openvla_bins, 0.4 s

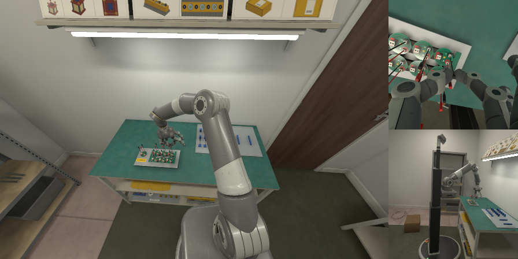R -173 106 941, 11 67 73, 97 -24 8, 0, tips 0 -12 174, 30 96 175, 0 10 177, -30 95 176. Base. Head -7 46. Camera 896, 0 -70 -72

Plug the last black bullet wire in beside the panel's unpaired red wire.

128 130 130 128 128 128 0 128 128 128 128 128 128 128 128 128 128 128 128 128 128 128 128 128
